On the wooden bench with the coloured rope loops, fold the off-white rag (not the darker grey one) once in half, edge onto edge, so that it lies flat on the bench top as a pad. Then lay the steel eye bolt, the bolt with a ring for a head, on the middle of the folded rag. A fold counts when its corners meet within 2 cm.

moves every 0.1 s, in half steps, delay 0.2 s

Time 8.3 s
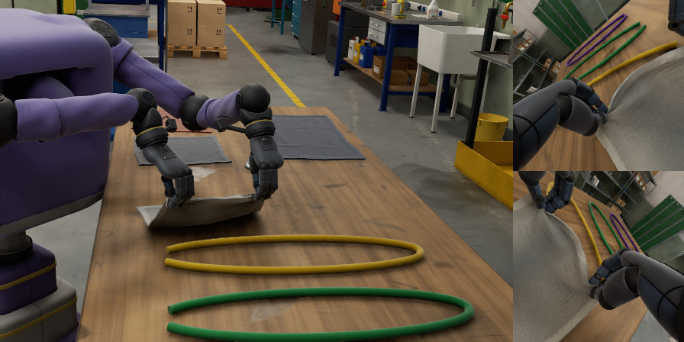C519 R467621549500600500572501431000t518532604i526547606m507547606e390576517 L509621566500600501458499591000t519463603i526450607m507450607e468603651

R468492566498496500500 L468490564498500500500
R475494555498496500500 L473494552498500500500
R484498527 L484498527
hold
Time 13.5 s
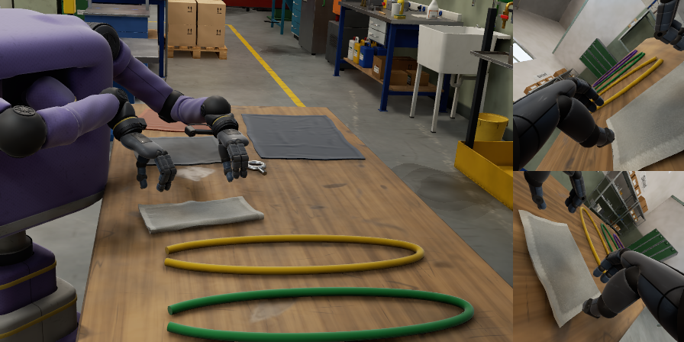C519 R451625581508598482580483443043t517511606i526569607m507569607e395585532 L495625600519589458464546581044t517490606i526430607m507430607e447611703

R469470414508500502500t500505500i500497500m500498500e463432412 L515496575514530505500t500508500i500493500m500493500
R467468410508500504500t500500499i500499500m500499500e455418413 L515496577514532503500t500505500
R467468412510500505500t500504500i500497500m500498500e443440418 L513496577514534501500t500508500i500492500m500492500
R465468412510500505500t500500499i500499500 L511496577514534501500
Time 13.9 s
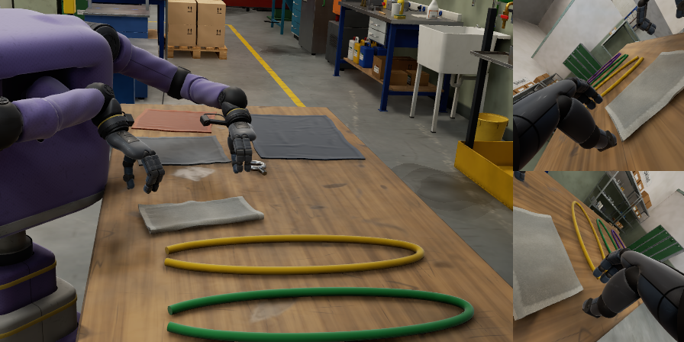C519 R446621565507599486581487443041t517512606i526569607m507569607e389575515 L498626614509593463479538590058t517497606i526423607m507423607e450596713

R465468412510500505500t500501500 L511496577516532501500t500507500i500493500m500493500
R467468412510500505500i500499500 L511498579516532501500t500506499i500494500m500494500
R469470414508500504500 L513498579516534499500i500495500m500495500
R471472420508500504500 L513500579514532497500t500504499i500495500m500495500
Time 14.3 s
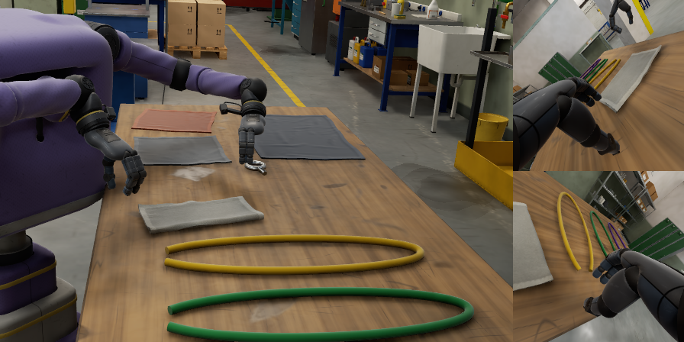C519 R439614547504600493582493443037t517514605i526567607m507567607e375566499 L501626631500596472501528596074t516505606i526415607m507415607e451591715

R474478436506500502500 L513502579514532497500
R481482455504500502500 L511502579516532497500
R489490475 L511502577516532495500
L511506577514532495500
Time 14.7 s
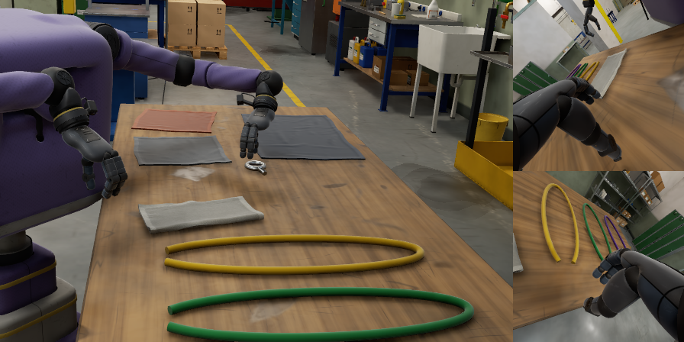C519 R433609530501600499582499443037t517514605i526567607m507567607e360563488 L505627648496598483525518595083t516510604i526409607m507409607e453588714

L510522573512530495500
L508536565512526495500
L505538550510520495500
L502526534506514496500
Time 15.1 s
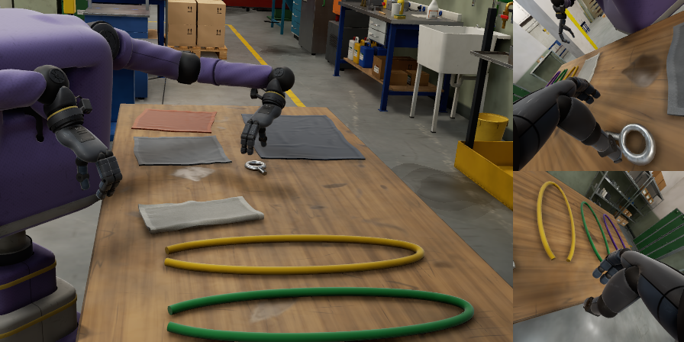C519 R432608527500600500582500443037t517514605i526567607m507567607e357562487 L508629665497600493547508588083t516511604i526408607m507408607e456586712

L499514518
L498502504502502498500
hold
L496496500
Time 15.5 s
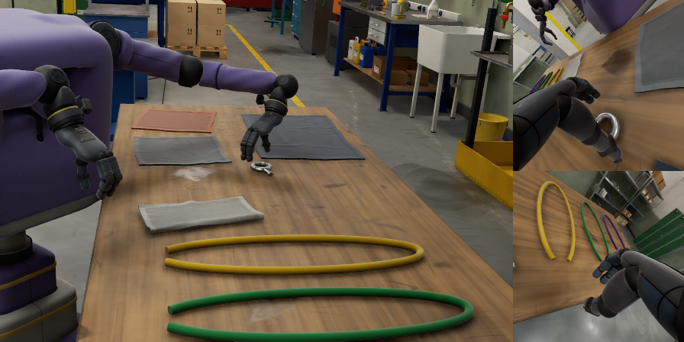C519 R432608527500600499582500443037t517514605i526567607m507567607e357562487 L509636673498600498557503582083t516511604i526408607m507408607e457588710

L500496500
L512496495500494500500
L527498486500490500500
L539498480500486500500
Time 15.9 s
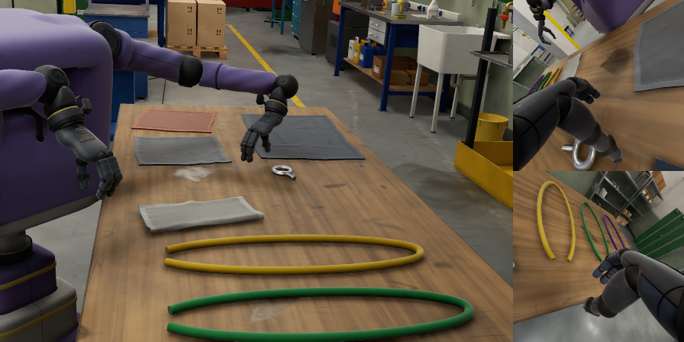C519 R432608527500600499582500443037t517514605i526567607m507567607e357562487 L510636673499600499557501582083t516511604i526408607m507408607e457588710

L545498479500484498500
L539496482500486498500
L529496488500490500500
L514496493
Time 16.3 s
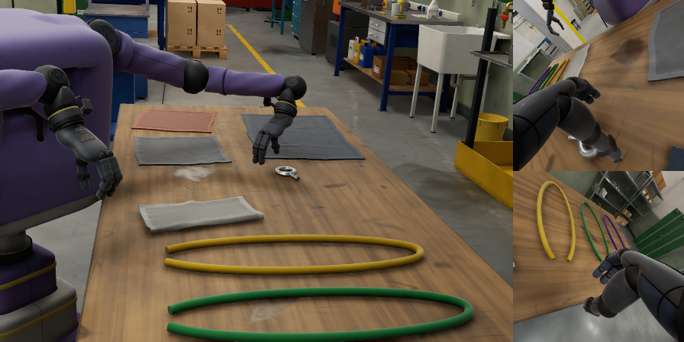C519 R432608527500600499582500443037t517514605i526567607m507567607e357562487 L518636669499600499549502587083t516511604i526408607m507408607e462591702

hold
hold
hold
L513502489498502498500t500496501i500502500m500501500
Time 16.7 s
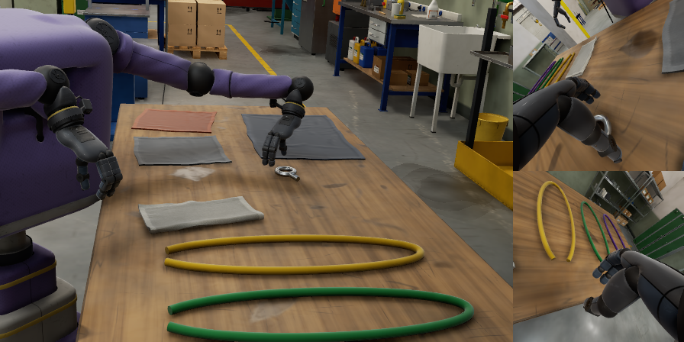C519 R432608527500600499582500443037t517514605i526567607m507567607e357562487 L522636667499600499545502589083t516511604i526408607m507408607e465591697

L530510476498504500500t500490503i500506501m500503501
L530520472500504500500t500497501i500501500m500501500
L519528481t500491502i500507500m500503500
L508528492502502498500t500501499i500502499m500502499
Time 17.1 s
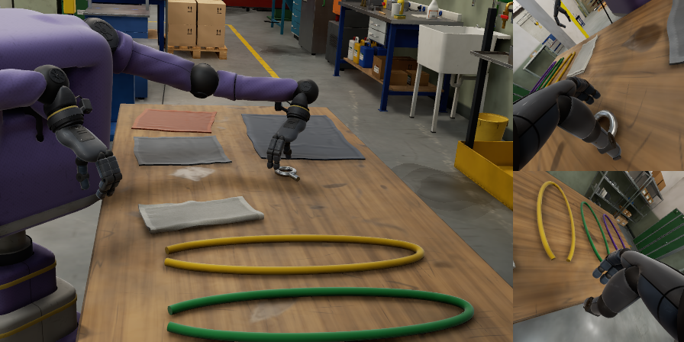C519 R432608527500600499582500443037t517514605i526567607m507567607e357562487 L527638664499600498547503588080t516506606i526410607m507410607e468590691

L500520496t500495501i500503500m500501500
L496510498t500503499i500499499
L496502500500500500500t500503500i500500499m500500499
Lt500504499
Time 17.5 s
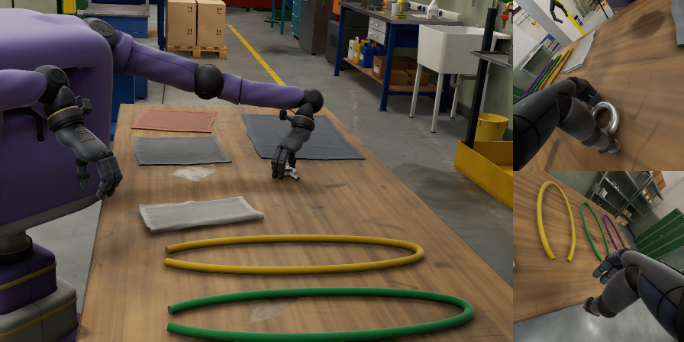C519 R432608527500600499582500443037t517514605i526567607m507567607e357562487 L529644662499600499548501588075t517503606i526413607m507413607e472589681

Lt500497500i500505500m500505500
Li500506500m500506500
L494500502i500506501m500506501
Lt500495500i500506500m500506500
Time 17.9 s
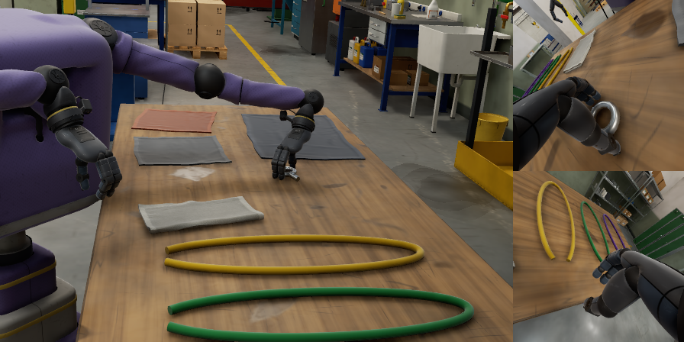C519 R432608527500600500582500443037t517514605i526567607m507567607e357562487 L529644662499600499548501588075t517505606i526414606m507414606e473588680

Li500506500m500506500
Lt500495500
Lt500494500i500506500m500506500
Lt500494500i500506500m500506500
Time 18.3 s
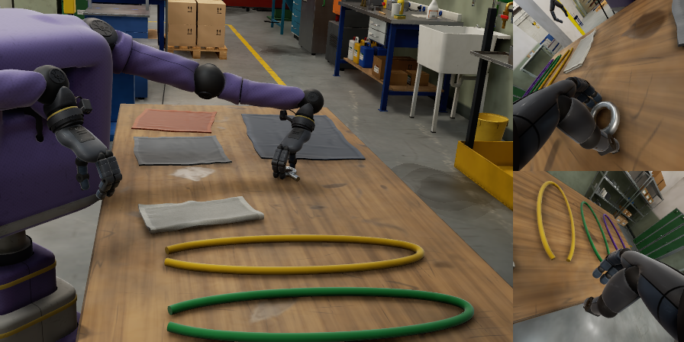C519 R432608527500600500582500443037t517514605i526567607m507567607e357562487 L529643662499600499548501588067t517503605i526420606m507420606e473588680

Lt500493500
Lt500493500i500505500m500505500
Lt500493500i500505500m500505500
Lt500498500i500500501m500505500
Lm500505500
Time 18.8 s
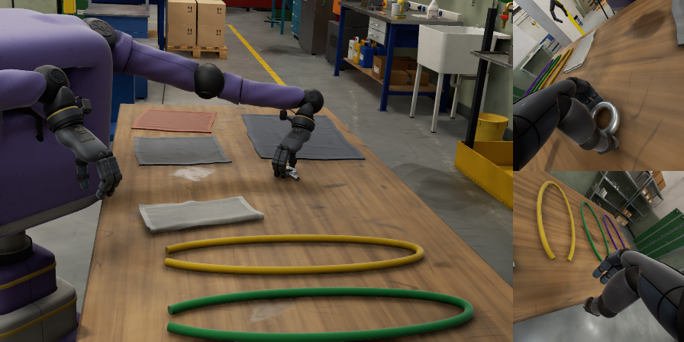C519 R432608527500600500582500443037t517514605i526567607m507567607e357562487 L529643662499600499548501588057t517498605i526425606m507425606e473588680

hold
hold
Li500499500
Lt500493501i500503500m500502500
Lt501484500i500509499m500505500
Lt501476499i500514498m500508499
Lt501474498i500516497m500509499
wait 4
L492488498
L491472491
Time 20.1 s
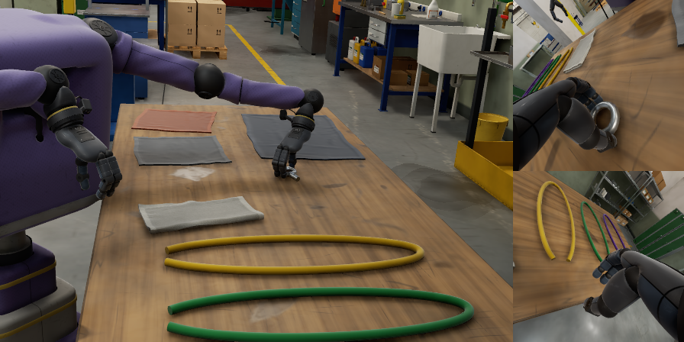C519 R432608527500600500582500443037t517514605i526567607m507567607e357562487 L529643662499600499548501588054t516497605i526427606m507427606e473588680

L483452483
L474440470
L459446451e479510541
L448458431e478514537
